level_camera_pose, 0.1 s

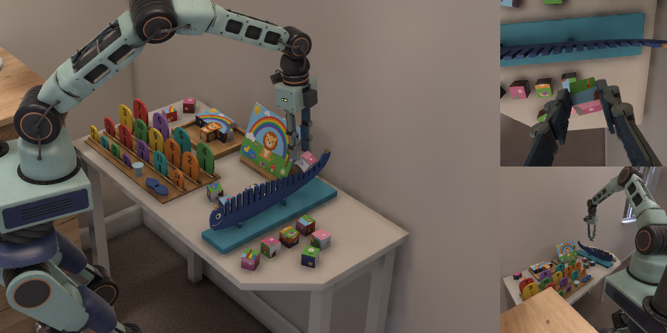R 140 1101 1746, 10 99 -7, 63 -1 77, 35. Base. Camera 1312, 1 55 83, 100 -1 0
R535775687510599493563499577035 B500500500

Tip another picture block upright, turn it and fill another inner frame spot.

R523773695493600507571500571025
